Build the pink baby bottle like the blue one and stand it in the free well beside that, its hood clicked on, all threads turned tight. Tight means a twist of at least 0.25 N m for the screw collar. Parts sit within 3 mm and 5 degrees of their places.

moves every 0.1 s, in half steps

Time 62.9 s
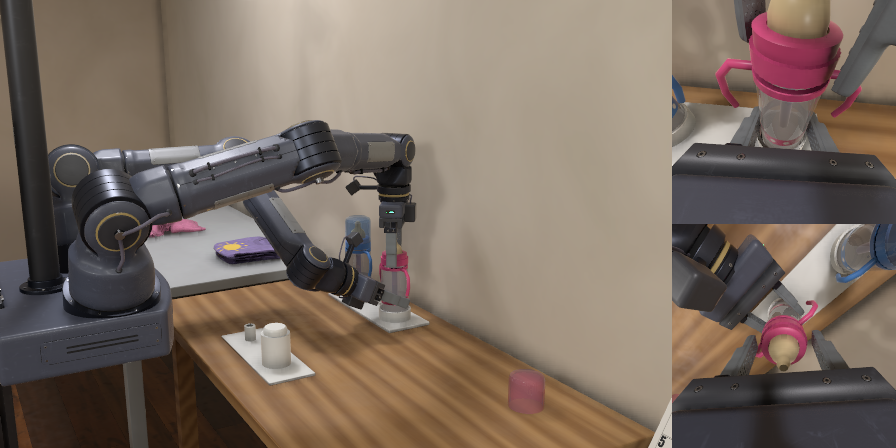C513 R526611648500600500511500599070e484543582 L529633649580544540545499411054e441561674

R498498499500398500500
R498498499500398500500
R497500501500406500500
R497500501500444500500
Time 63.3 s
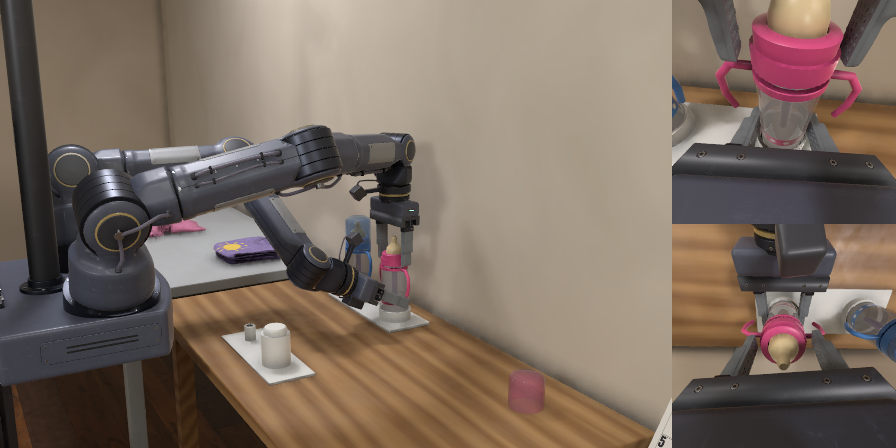C513 R526611648500600500440500580070e485545581 L529633649580544540545499411054e441561674

R498498499500480500500
hold
R497498498500500500482
hold
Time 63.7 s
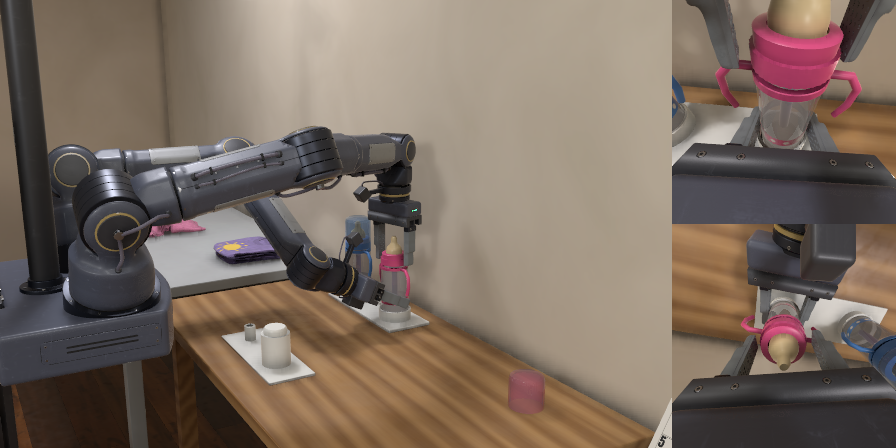C513 R526611647500600500433500574070e485545581 L529633649580544540545499411054e441561674

R497498501
hold
hold
hold
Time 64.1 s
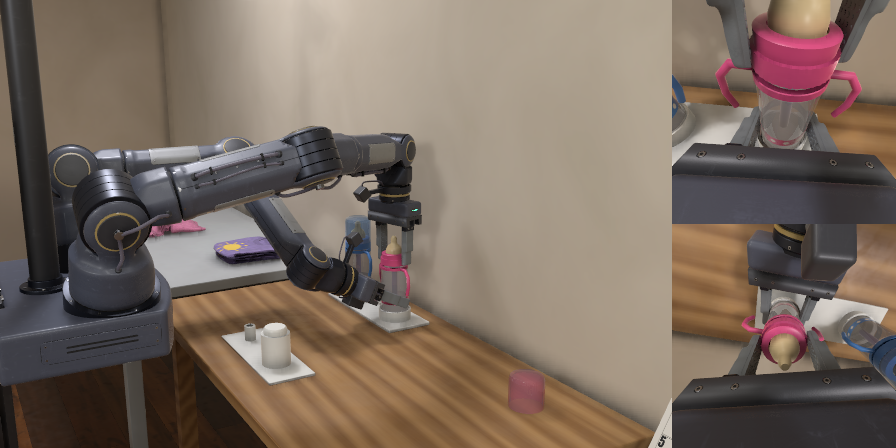C513 R526611647500600499433500574057e485545581 L529633649580544540545499411054e441561674

R497498501500508500500
R497498501500544500500
R496498499501582498500
R496498499501598498500
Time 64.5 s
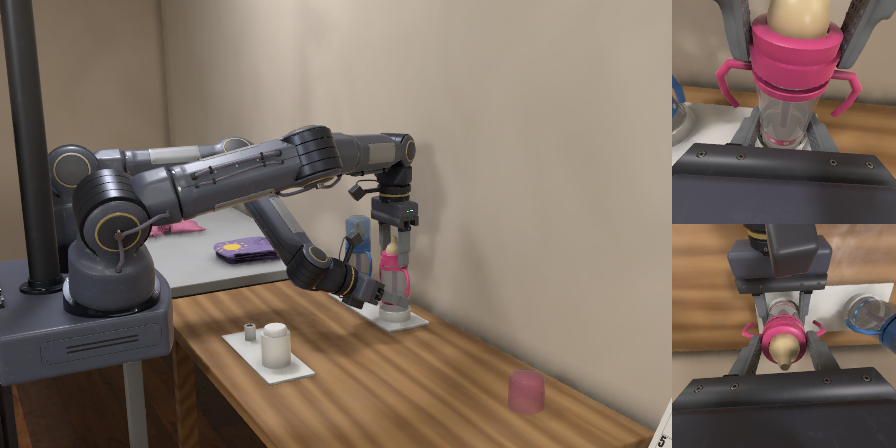C513 R526611648500600500460500592057e485544581 L529632649580544540545499411054e441561674

R497500501502600501500
R497500501500600500500e493492510
R496498499500602500500
R496498499500600500500
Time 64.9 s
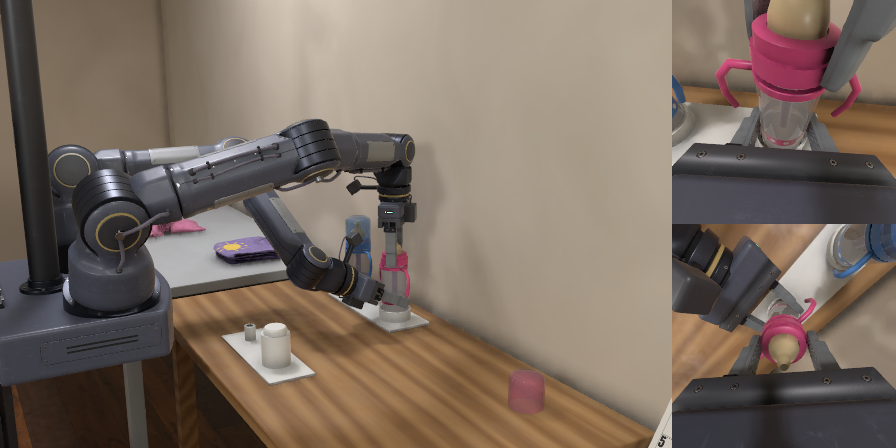C513 R526611648500600500535500594057e484542582 L529633649580544540545499411054e441561674

R496498499500602500500
R496498499499600502500
R496498499499600502500
R496498499501600503500
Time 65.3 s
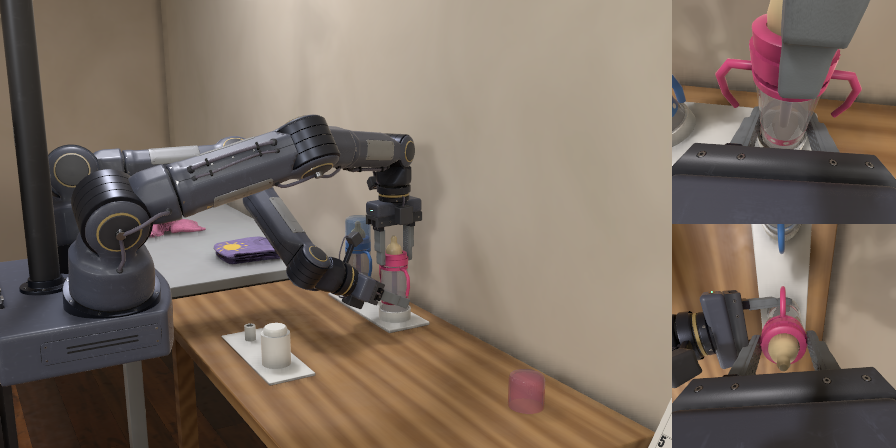C513 R526611648501600500591499542057e483541582 L529633649580544540545499411054e441561674

R496498499502600501500
R496498499499600502500
R496498499499594502513
R497498501501560503500
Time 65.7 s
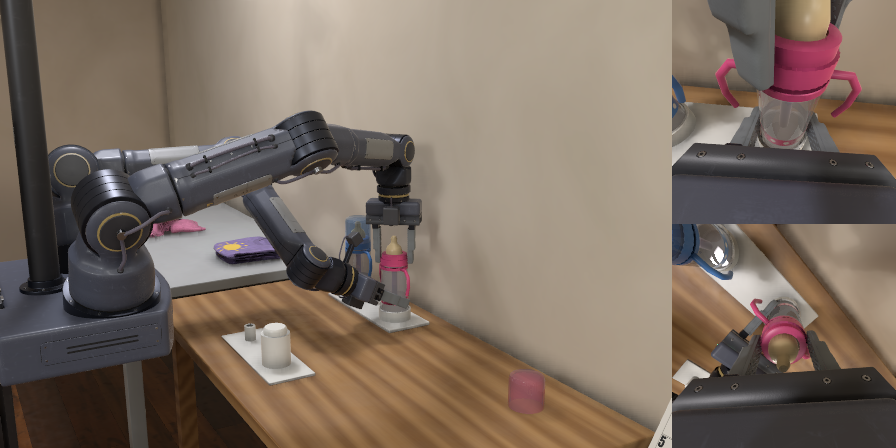C513 R526611647501600500595499470057e483539583 L529633649580544540545499411054e441561674

hold
R496498499
hold
R498498499500500500500
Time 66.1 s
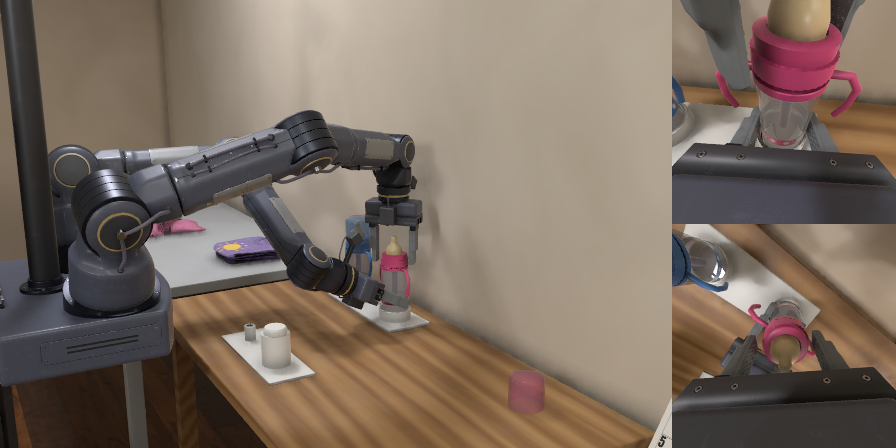C513 R526611648500600500592500461070e483539583 L529633649580544540545499411054e441561674

R498498499500494500500
R498498499500458500500
R498498499500418500500
R498500499500400500500e500506500
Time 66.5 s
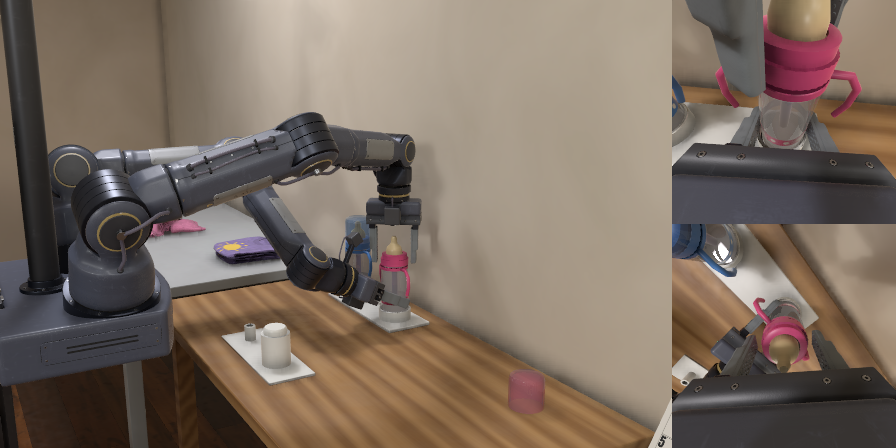C513 R526611648500600500600500493070e483540583 L529633649580544540545499411054e441561674

R498500499500400500500
R497498501500400500500
R496498499500400500500
R497498498500400500500
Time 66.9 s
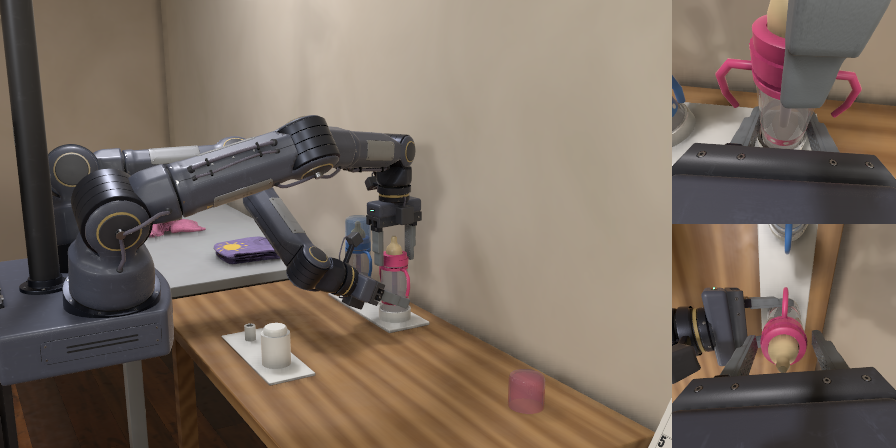C513 R526611648500600500577500564070e484541583 L529633649580544540545499411054e441561674

R498498499500398500500
R498500499500398500500
R497498501500398500500
R497498501500398500500
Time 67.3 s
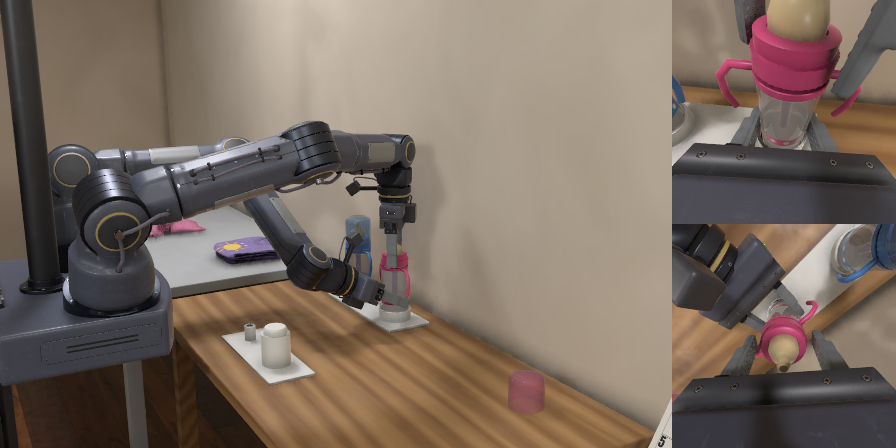C513 R526611648500600500510500600070e484543582 L529633649580544540545499411054e441561674

R498498499500400500500
R497498498500400500500
R496498499500408500500
R497500501500444500500
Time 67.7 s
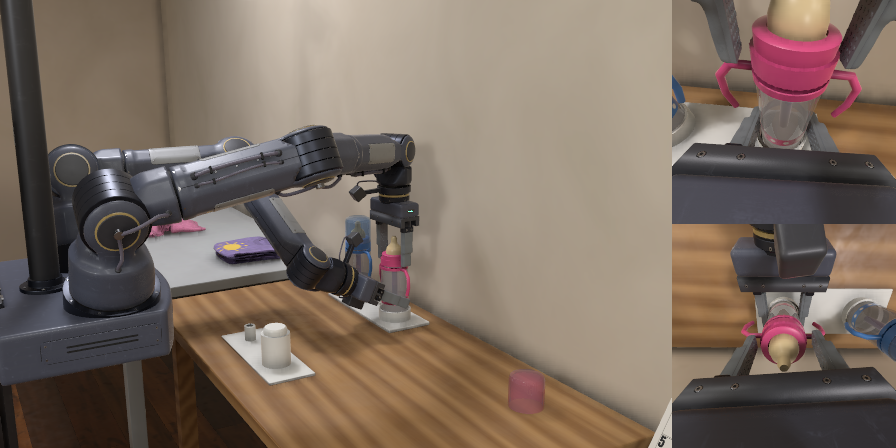C513 R526611648500600500440500580070e485545581 L529633649580544540545499411054e441561674

R497500501500480500500
R498498499
R498498499500500500482
hold
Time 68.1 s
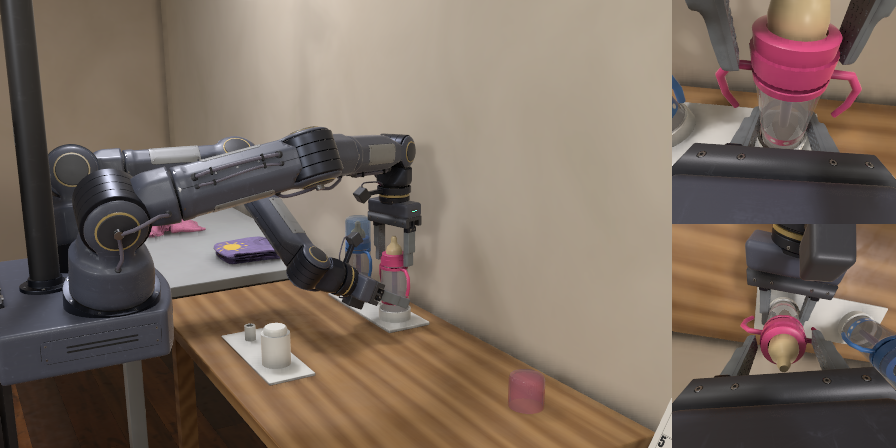C513 R526611648500600500433500574070e485545581 L529633649580544540545499411054e441561674

hold
hold
hold
hold
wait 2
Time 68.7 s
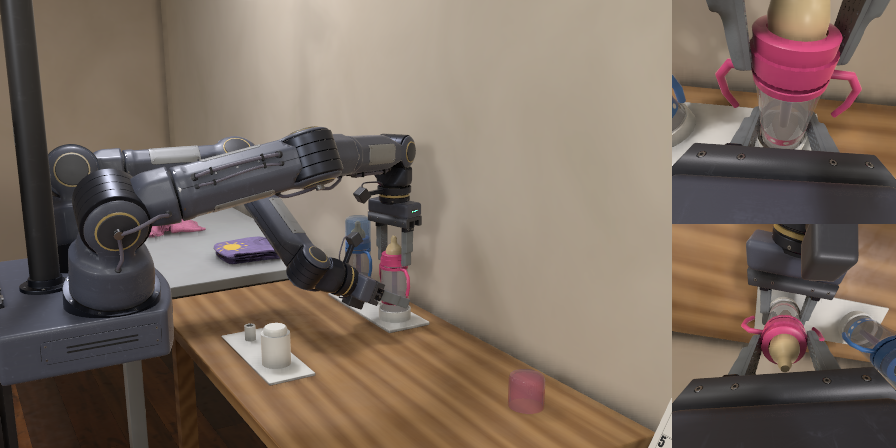C513 R526611647500600500433500574057e485545581 L529633649580544540545499411054e441561674

R497498501500542500500
R497498501500586500500
R497498501500602500500
R496498499500600500500
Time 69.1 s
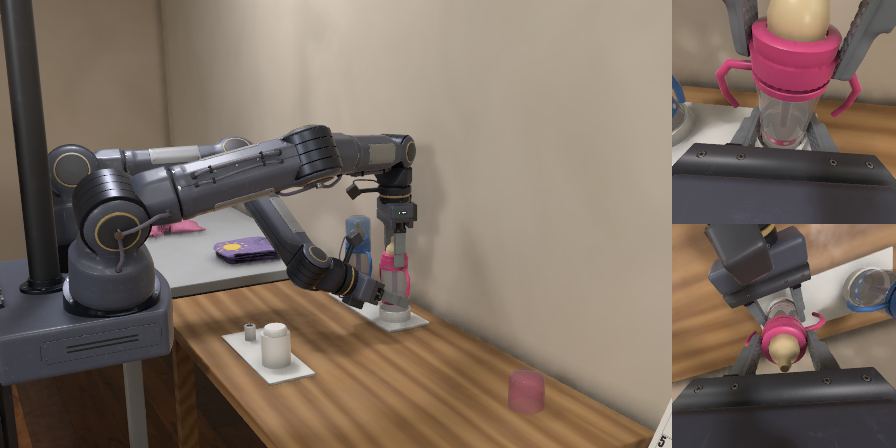C513 R526612648500600500487500599057e485544582 L529633649580544540545499411054e441561674

R496498499500600500500e494490506
R496498499500602500500
R496498499500604500500
R496496499500600500500
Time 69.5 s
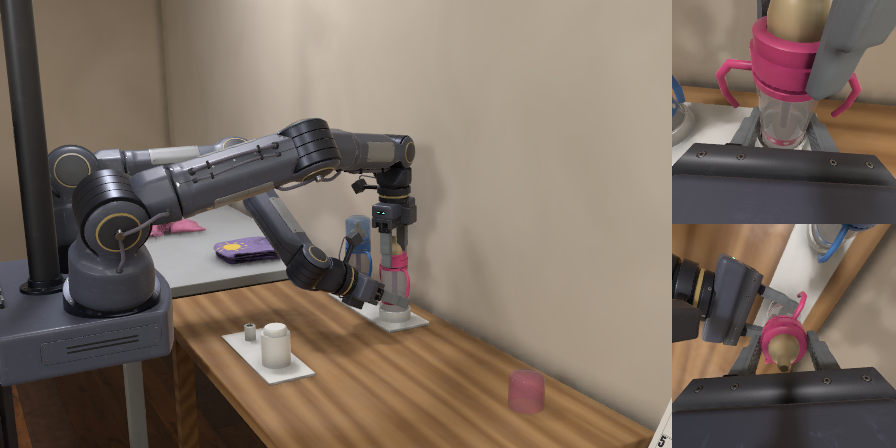C513 R526612647500600500561500579057e484542582 L529633649580544540545499411055e441561674

R497496501500602500500
R497498501499600502500
R498498499500606500500
R497498498500606500500
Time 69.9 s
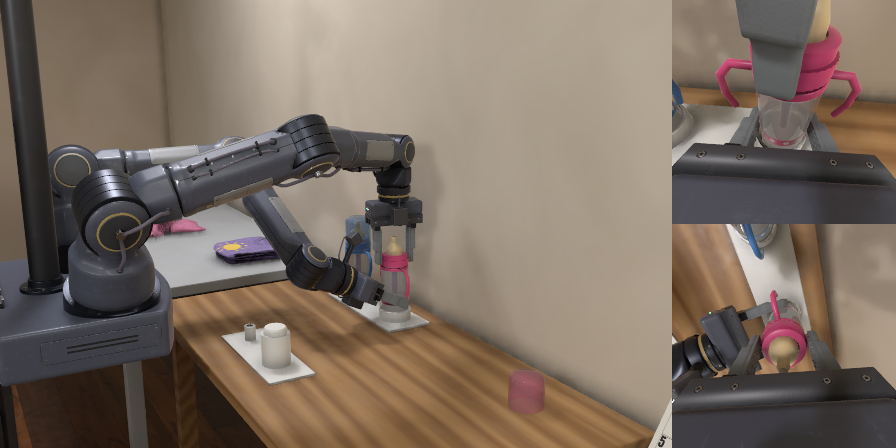C513 R526611648500600500599500517057e483541583 L529633649581544539544499410056e441561675

R498498496500606500500
R497498498500600500500
R496498499499562502500
R496498499499524502505
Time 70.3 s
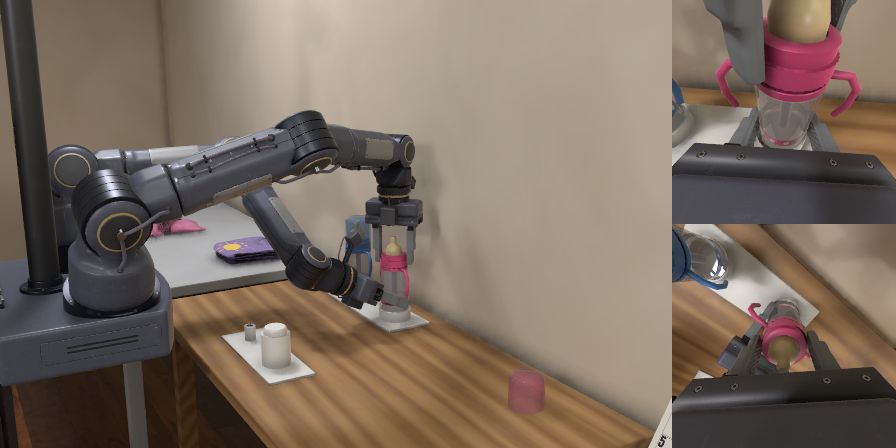C513 R526611648501600500593500463057e483539583 L529633649581544539543499410057e441561675

hold
hold
hold
hold
hold
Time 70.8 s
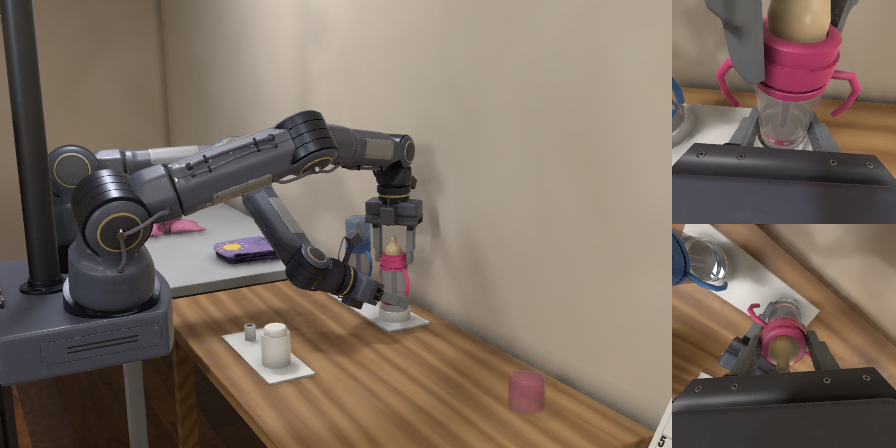C513 R526611648500600500592500462057e483539583 L529633649581544539544499410057e441561675

R496500499500502500513 L499498502500496500510
L499498502500496500509
hold
hold
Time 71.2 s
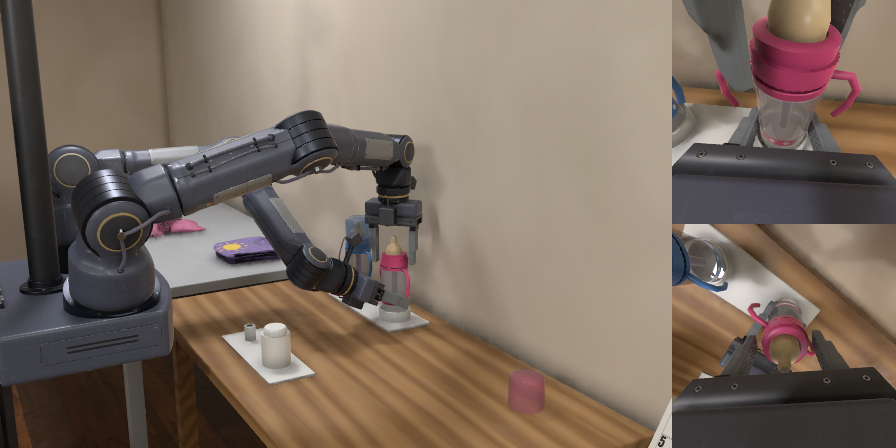C513 R526612648500600500592500461070e483539583 L529633649580544540545499411065e441561674

R498498499
hold
R498484499 L487494494
R498460499 L469484485
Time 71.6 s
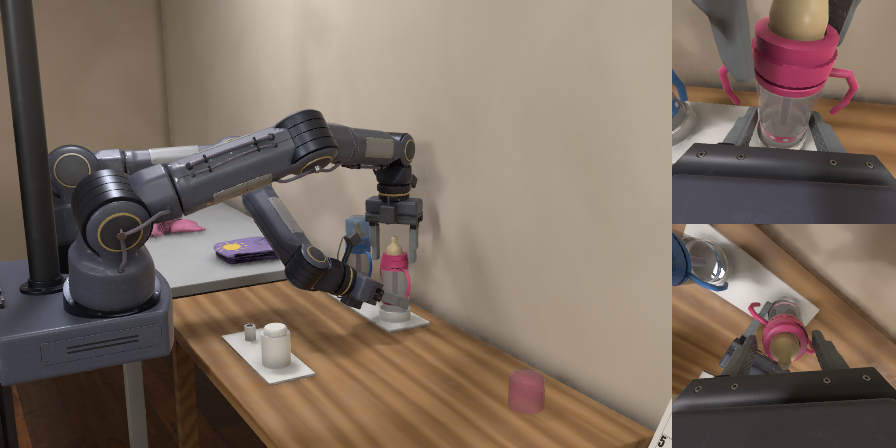C513 R526609647500600500592500461070e483539583 L527632648580544540545499411066e441561674

R497442501 L455474478
R496436499 L447470475
R497442491502502501500e491470496 L441470480501502503500
R497462476503504499500e497468476 L436476492498508506500
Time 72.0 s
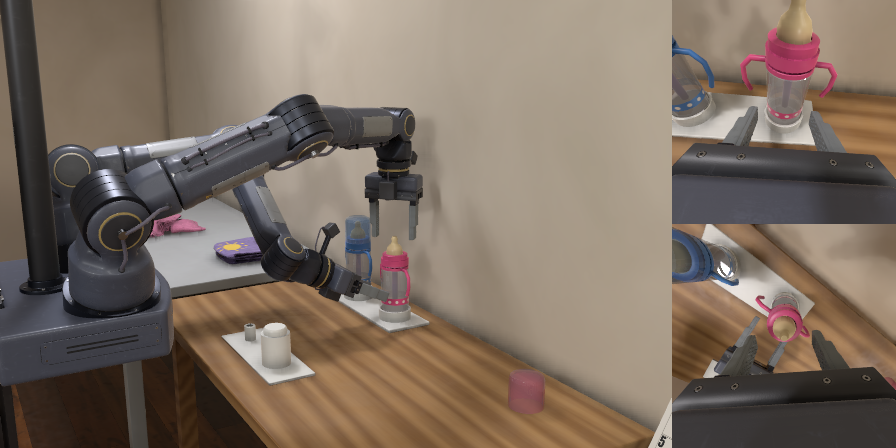C513 R526597646500600501592500460070e481533583 L515626643580545539544500410066e440555676

R500482452507506497510 L429482510496516509500
R502500427511510495500 L423488533494522513500
R505510408513512494500 L423494545493524517500
R507516402514514493500 L426498547494526520500
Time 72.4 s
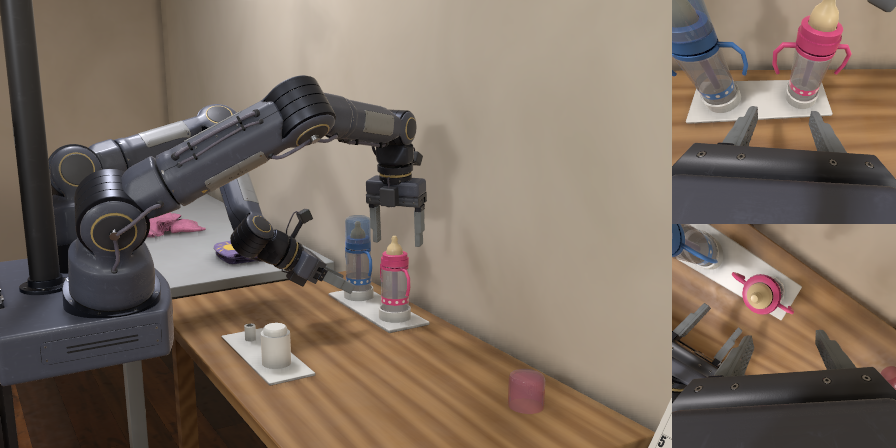C513 R527598629505600509588500453080e482524563 L499624651580555523528499404066e430545692

R513518403515516491500 L430500545497528519500
R518520404518516490500 L429500547497530519500
R520524403519518489500 L427498550497528519500
R522524404519520486500 L427496550498524518500
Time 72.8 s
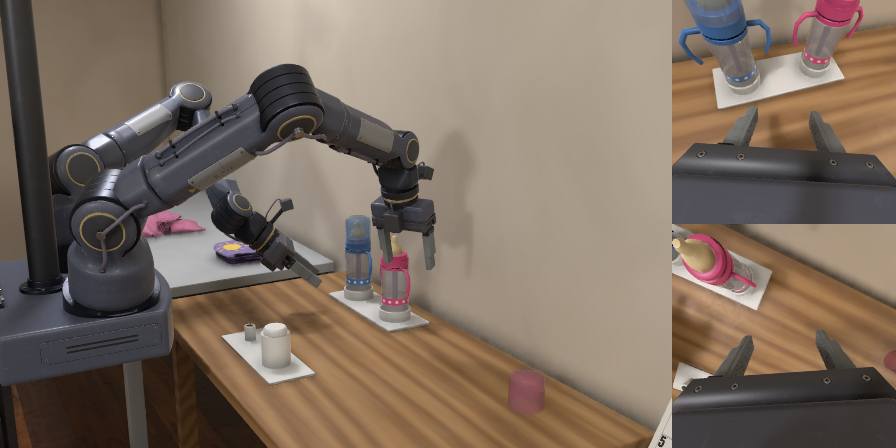C513 R531603608515597521581500442080e478519540 L484623661575566506508500400066e412533706

R527524405520520484500 L434498543498518513500
R531524405520522484500 L450498532499512509500
R533524407520522484500 L472498517499506504500
R535524406519522482500 L487498508
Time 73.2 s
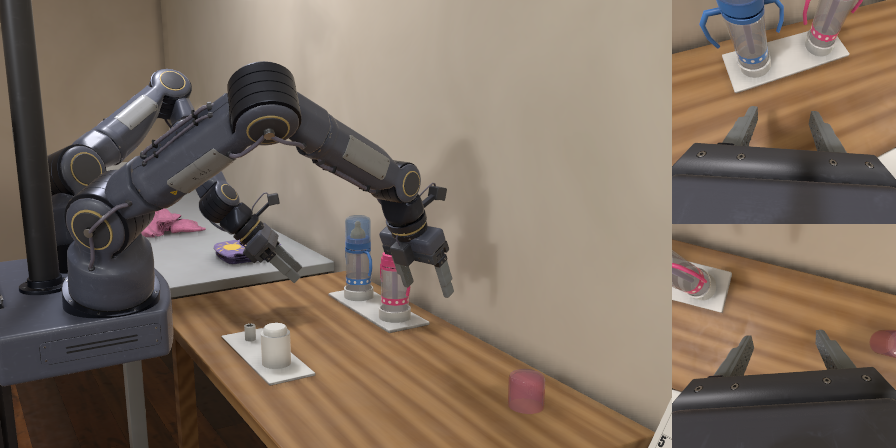C513 R538608587531590531571500429080e472517523 L474623667571571499500500400066e400526711

R539524408518522480500
R542524408515522481500
R542524410514518483500
R546526408514518483500
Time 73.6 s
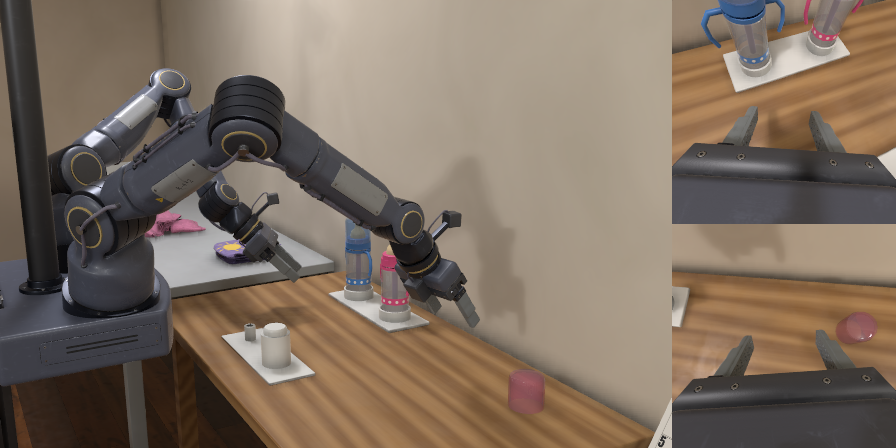C513 R548614567548580535559500419080e467521511 L474623667571571500500500400066e400526711

R548528412512518482500 L498500499
R550528413509516482500
R551526419509514487500
R551526426508512488500
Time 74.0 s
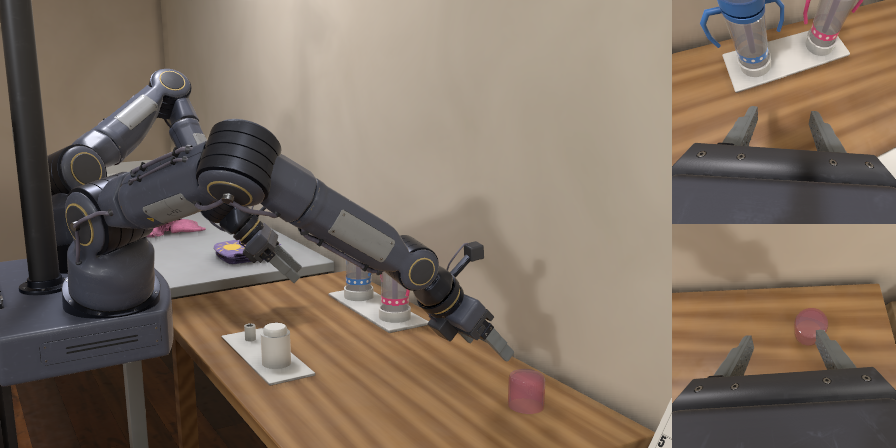C513 R559621548561571535549501413080e465534500 L474623667571571500500500400066e400526711

R545528443505510489500
R531524470503506492500
R517514489
R505506496
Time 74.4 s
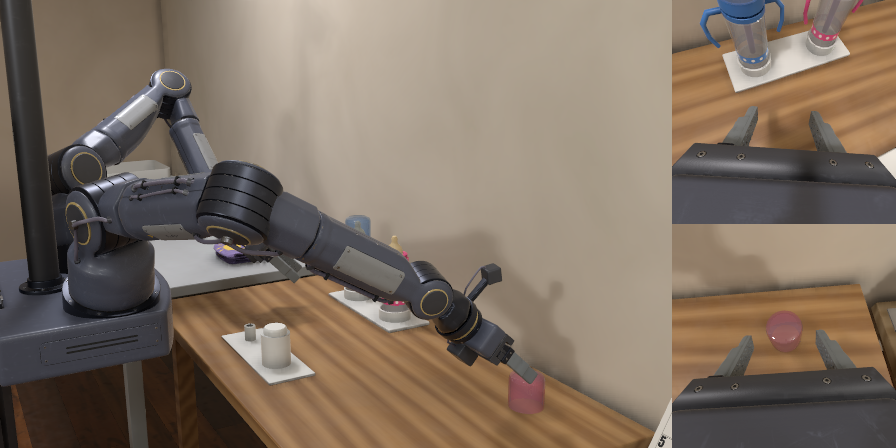C513 R566626542565568534546500411080e465546495 L475623667571571500500500400066e400526711

L497498501
hold
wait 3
R498496503
hold
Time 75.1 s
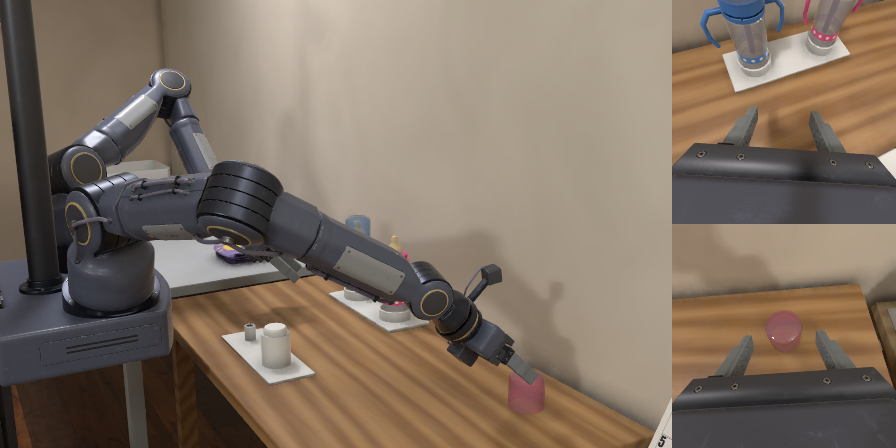C513 R566626542565568534546500411080e465546495 L474623667571571500500500400066e400526711

hold
hold
R507516504501502498500
R513532509
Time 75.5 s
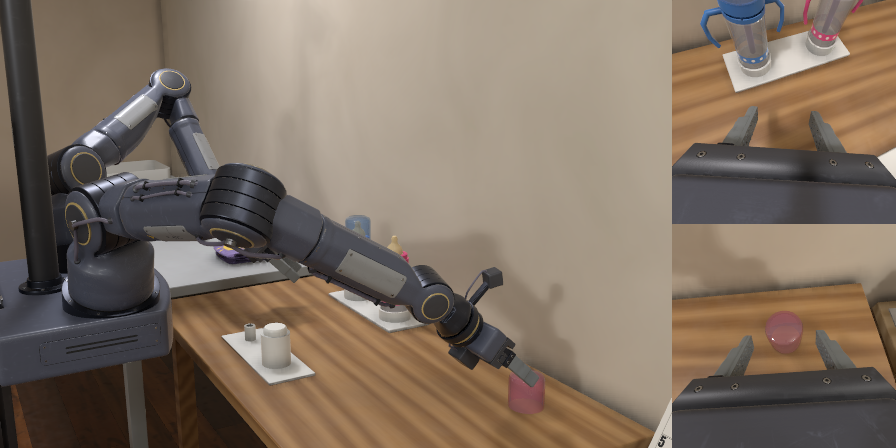C513 R567628543566568533545500411080e466547496 L474623667571571500500500400066e400526711

R517538511
R518536509
R517534511
R515530510
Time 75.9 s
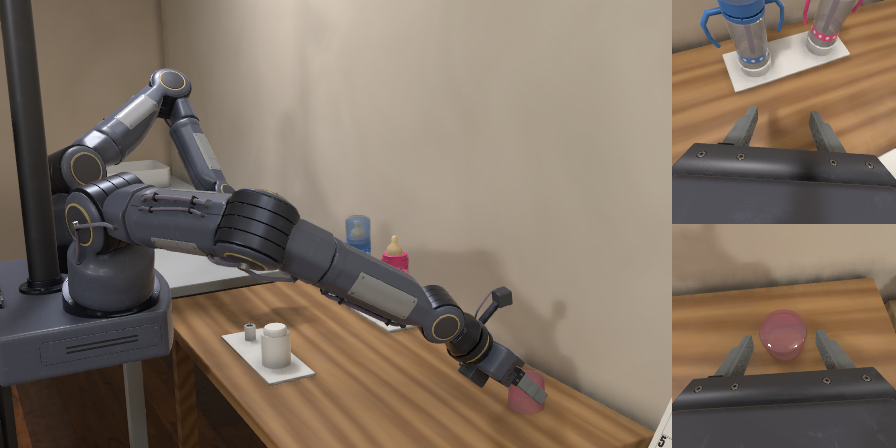C513 R571637545566568534545500411080e470556499 L474623667571571500500500400066e400526711

R512526508e517524518
R510520507500500500466e510516514
R507510504e506518506
R502504501
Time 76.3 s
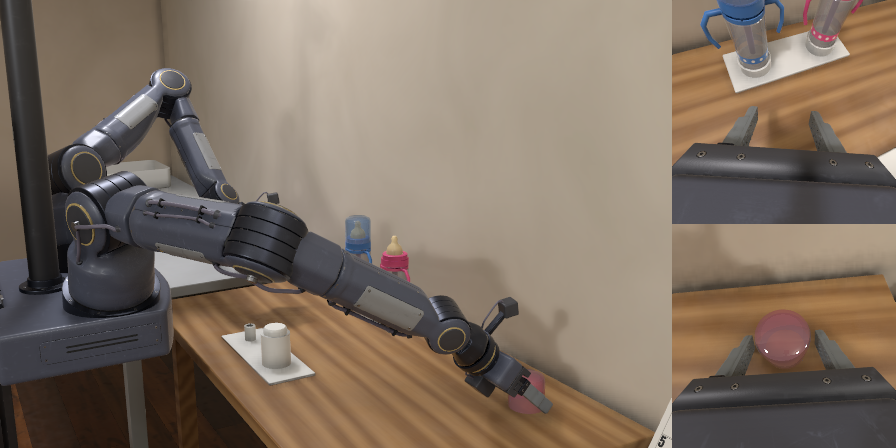C513 R574641546565568534545500411070e472561501 L474623667571571500500500400066e400526711

hold
hold
hold
hold
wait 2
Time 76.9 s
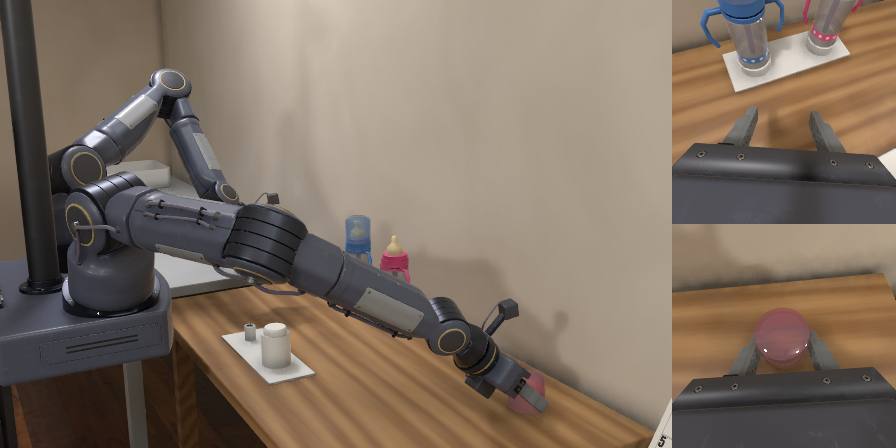C513 R574641546566568534545500411057e472561501 L474623667571571500500500400066e400526711

R493474510500496500500
R489452521499492502500
R479438539498484503500
R472432561498478503500
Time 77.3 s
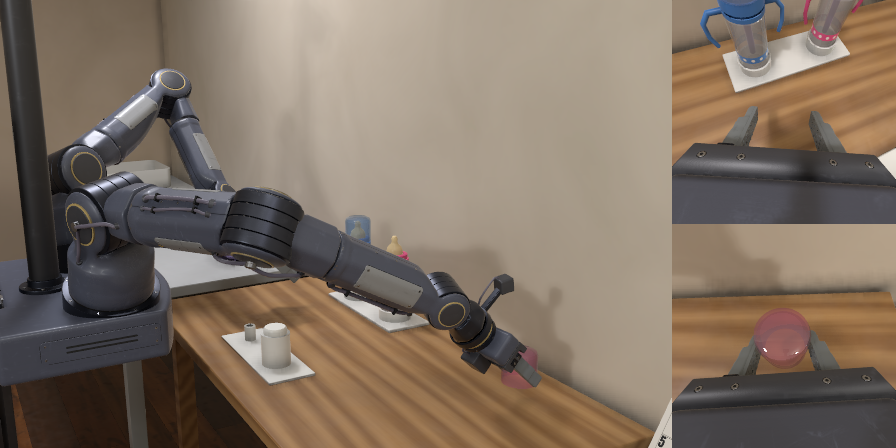C513 R571631552561569539553500415057e471556500 L474623667571571500500500400066e400526711

R466430573498476503500
R463434578497474505500
R461438582494472506500
R461440585494472506500
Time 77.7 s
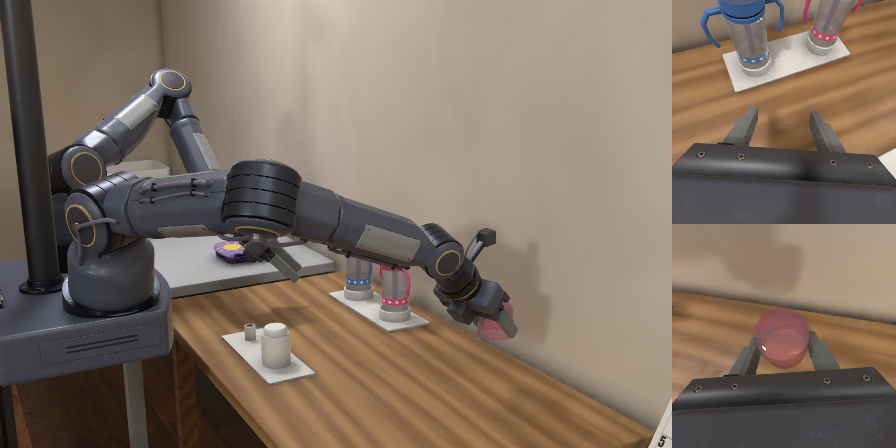C513 R563617570550573547569500427057e472547503 L474623667571571500500500400066e400526711

R461442585496476507500e512462529
R460446583496480507500e513458535
R458450585494484506500
R461454585494492506500
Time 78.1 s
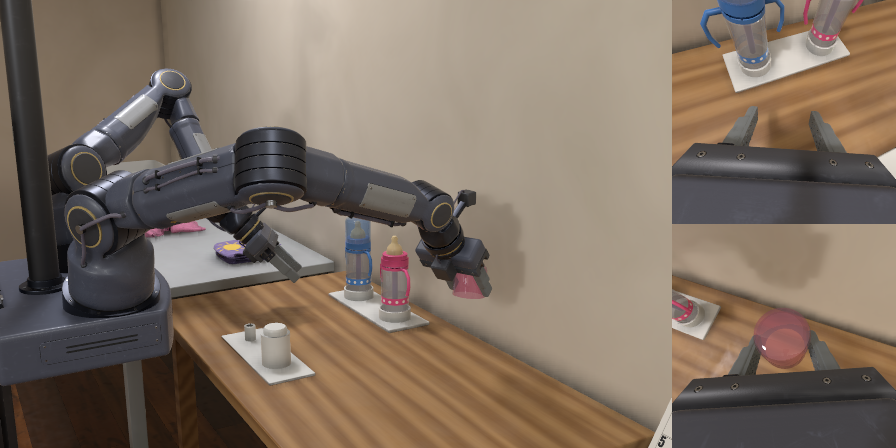C513 R555606588540577550578500438057e474537510 L474623667571571500500500400066e400526711

R460456586494500506500
R462456587492508504500
R463460586492516504500
R462462587493522507500
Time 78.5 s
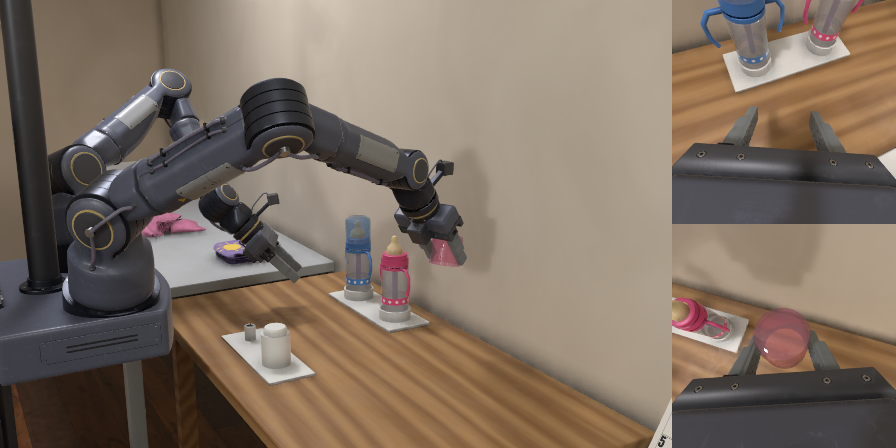C513 R547597608540581543573500431057e476523525 L474623667571571500500500400066e400526711

R463466586494528506500
R462470587494534506500
R459474588496536507500
R460476591497536505500
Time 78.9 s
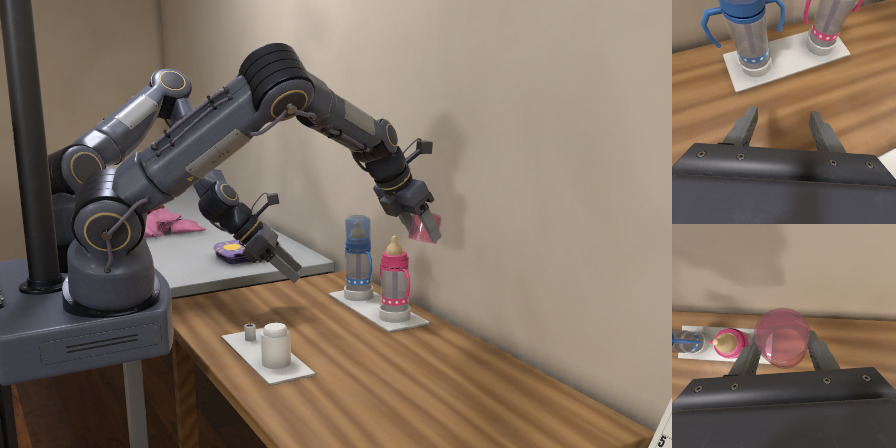C513 R540592625544584530556500417057e474512546 L474623667571571500500500400066e400526711

R461484589497534505500
R460492586498530506500
R465500575499526504500
R471508562499522502500
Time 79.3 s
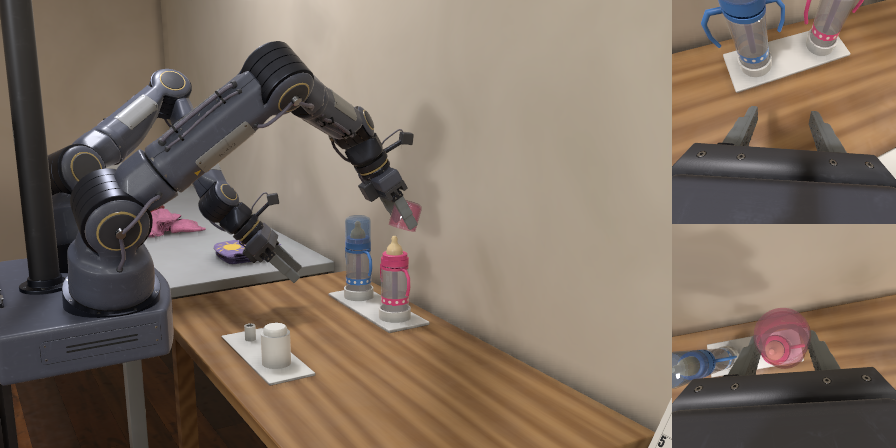C513 R531590645547587517534500406057e473511567 L474623667571571500500500400066e400526711

R481522536499512502500
R490536515502506501500
R497542501
R498536499
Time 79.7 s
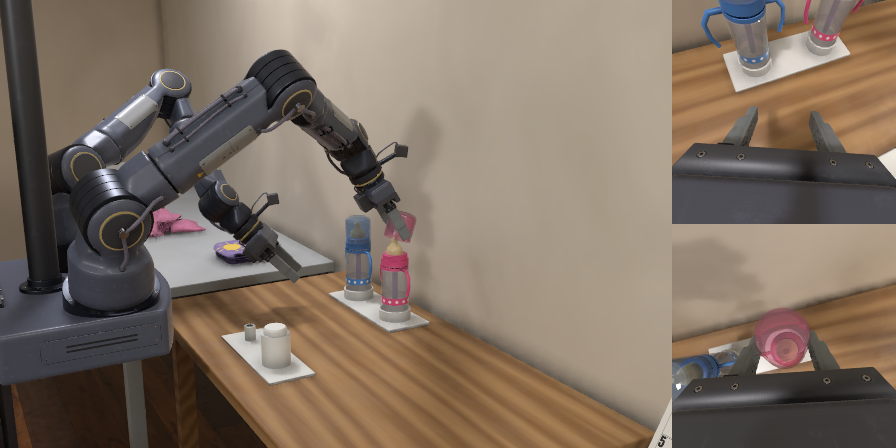C513 R530598649547587515529501404057e474514574 L474623667571571500500500400066e400526711

R498520499
R499506497
hold
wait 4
R498498496
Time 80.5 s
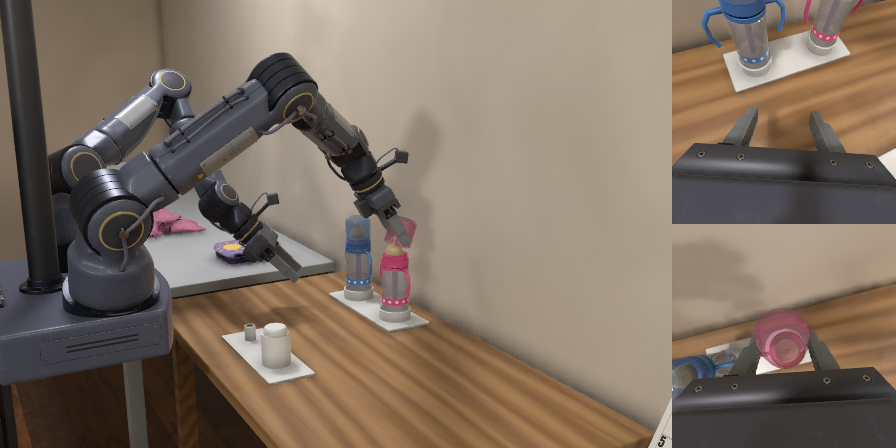C513 R530600649547587515529501404057e475516574 L474623667571571500500500400066e400526711

hold
R499498497
hold
hold
R499508497
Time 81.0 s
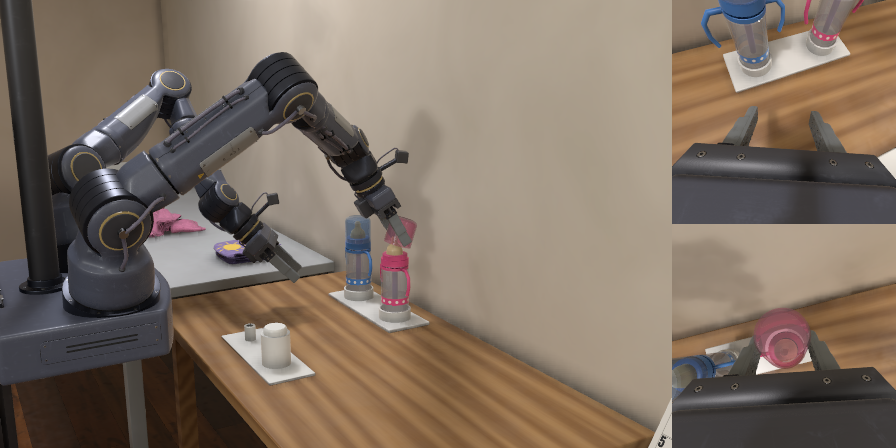C513 R530600649547587515529501404057e475516574 L474623667571571500500500400066e400526711

R499516497497500501500
R498518499
R496514499500500500500
R492506497501500498500
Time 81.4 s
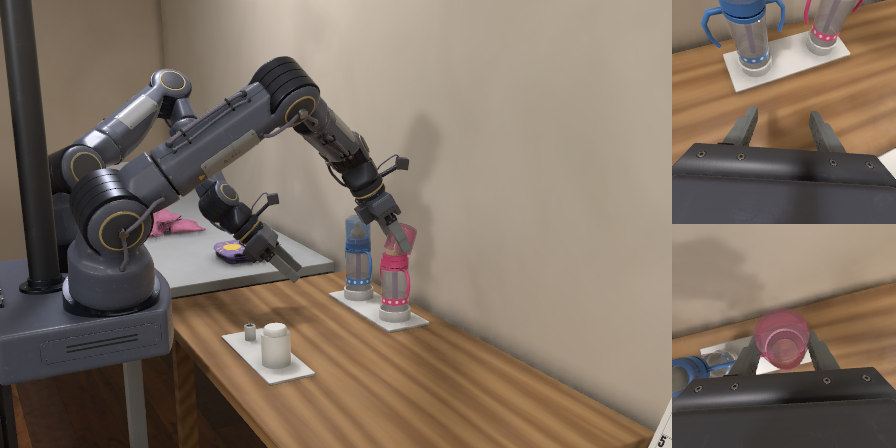C513 R530604649547587514529500404057e475517575 L474623667571571500500500400066e400526711

R489502495503500495500
R489500495504500486500
R492502495506500480500
R495502497506500476500
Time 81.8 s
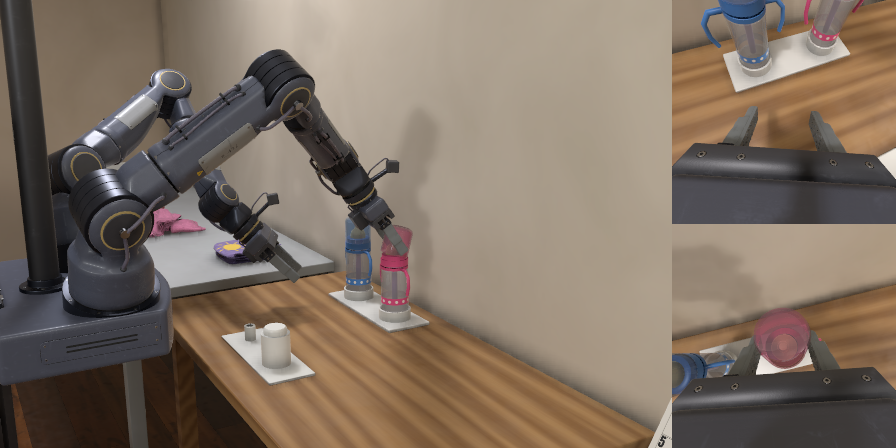C513 R528604648555582517529500404057e473514576 L474623667571571500500500400066e400526711

R497502498508500474500
R494502498509500475500
R494502498507500478500
R498502499504500486500
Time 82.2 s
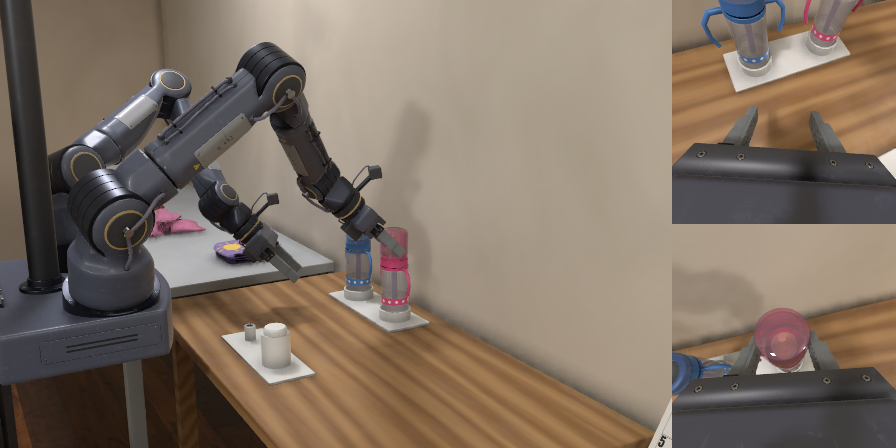C513 R528605648569569521529500404057e470511580 L474623667571571500500500400066e400526711

hold
R501500498
hold
hold
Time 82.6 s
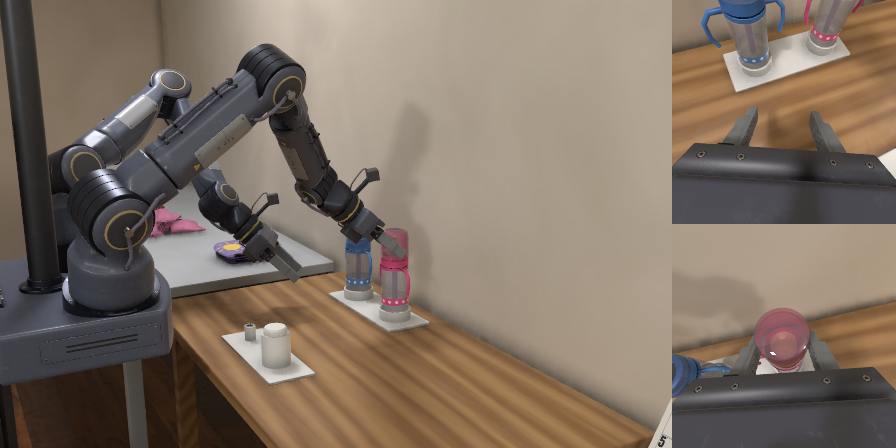C513 R528606648570568522529500404057e470512581 L474623667571571500500500400066e400526711

hold
R498504499501500498500
R500512500
R500518500
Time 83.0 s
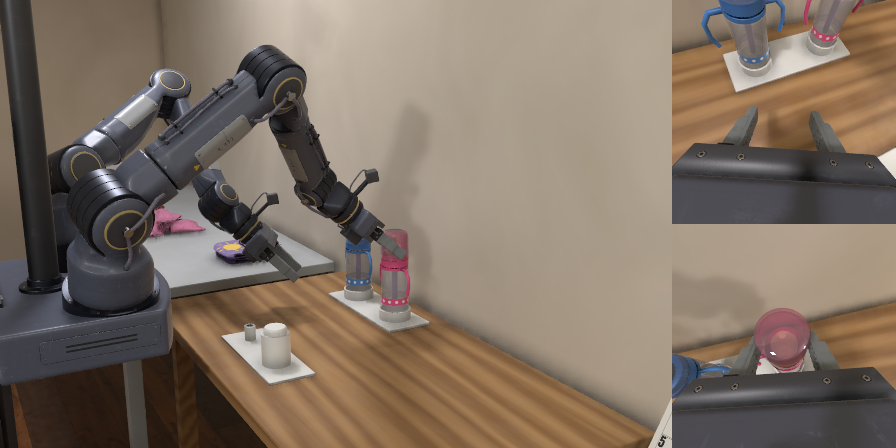C513 R528606648571567522529500404057e470512581 L474623667571571500500500400066e400526711

R499526497
R499528497
hold
R498516499
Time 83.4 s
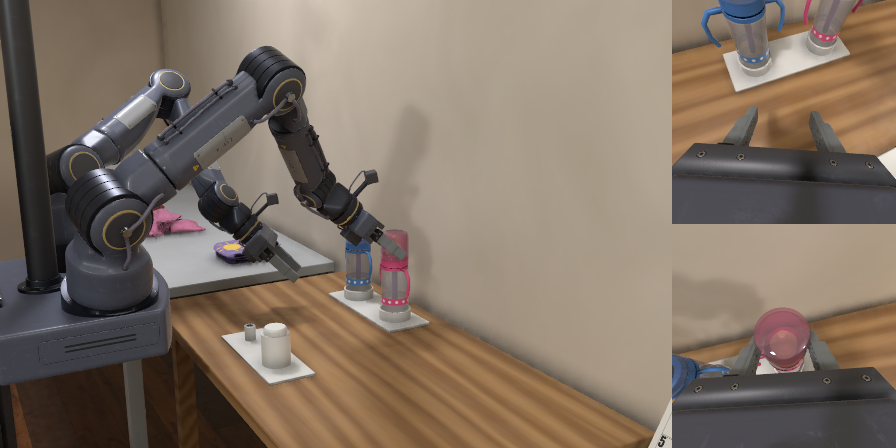C513 R528606648572566522529500404057e470513582 L474623667571571500500500400066e400526711

R498504499
R498494499
R498486499
R497482498
